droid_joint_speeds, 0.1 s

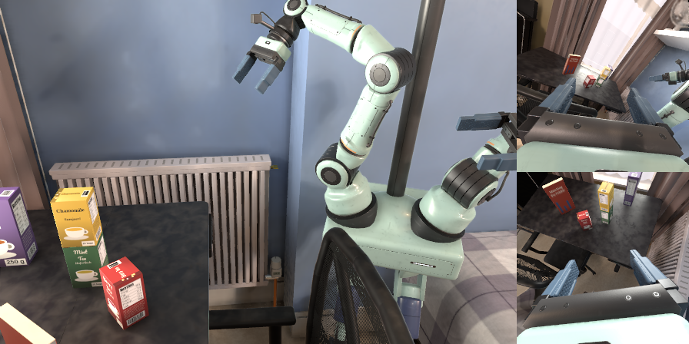R joints 105 -45 -16 106 46 92 104, 20 -418 1263, 52 -44 -73, -60 -80 5, 94. L joints -38 -26 -29 121 57 59 101, 261 88 1253, 28 -96 -7, -90 -29 33, 94. Torso joints 303. Camera 1016 -91 1530, -85 -26 -45, -29 96 1

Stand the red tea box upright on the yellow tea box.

[0.00, 0.01, 0.02, 0.03, 0.01, -0.04, -0.02, 0.00, 0.00, 0.00, 0.00, 0.00, -0.01, -0.01, 0.00, 0.00, 0.000]
